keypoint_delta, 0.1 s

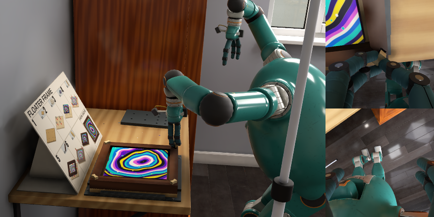R 317 453 1790, 0 100 0, 49 0 87, 113, tips 0 -65 145, 12 64 147, -12 65 146. L 82 662 1374, 9 99 4, 19 -5 98, 0, tips 0 6 145, 12 -9 147, -12 -3 145. Base. Camera 736, 2 36 93, 100 -5 0

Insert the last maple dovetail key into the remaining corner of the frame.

R500500500502500505497500497t500500500i500499500m500500500 L502504508495502488495500488t500490495i500515493m500504498 B500500500
